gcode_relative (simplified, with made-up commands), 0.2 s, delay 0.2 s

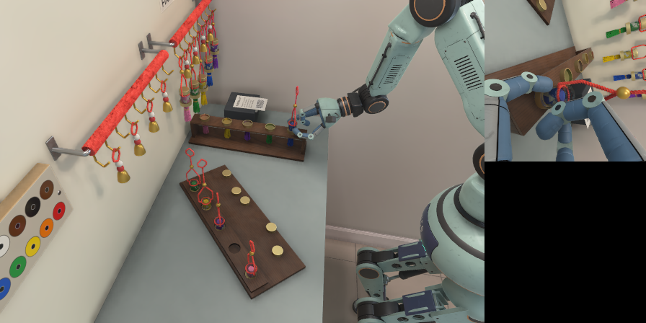R 463 -211 895, 90 22 -37, 41 -72 56, 33, tips 0 -26 137, -18 -11 96, -24 13 148. Base. Camera 418 679 1564, 16 -70 -69, -97 -23 0

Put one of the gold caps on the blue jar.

G91 G1 X-3.6 Y-1.7 Z0.7 A0.0 B0.0 C0.0 S32.2
